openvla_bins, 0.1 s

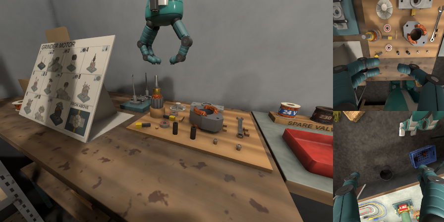R 393 80 -186, 0 92 39, -72 -27 64, 126, tips 0 -75 146, 12 74 147, -12 74 147. L -6 -121 305, 0 92 39, 87 19 -46, 34, tips 0 26 130, 12 -25 131, -12 -25 131. Base. Head 44 23. Camera 196, 0 -92 -39

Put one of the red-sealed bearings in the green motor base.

128 128 128 128 128 128 255 128 128 128 128 128 128 128 128 128 128 145 135 128 128 128 69 128 128 128 128 128 128 128 128 128 128 128 128 128 128
